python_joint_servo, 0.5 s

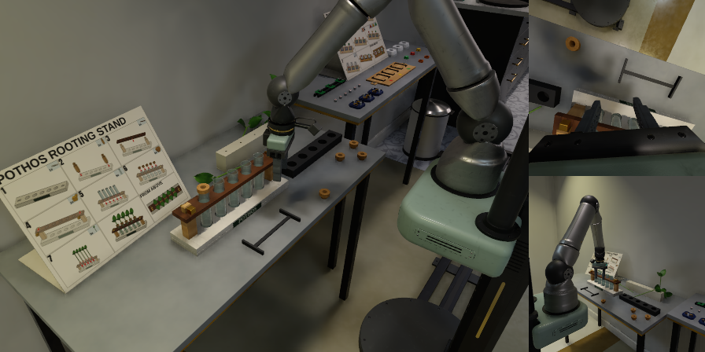R joints -16 31 17 112 -14 39 21, 448 238 917, 0 0 -100, -35 94 0, 54. Torso joints 538. Camera -62 992 1523, 49 -66 -57, -80 -60 0
arm.servo_j([-0.279, 0.534, 0.305, 1.963, -0.242, 0.675, 0.372])
arm.gripper.move(0.054)
torso.move(0.538)

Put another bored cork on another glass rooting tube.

arm.servo_j([-0.167, 0.484, 0.227, 2.280, -0.265, 0.401, 0.344])
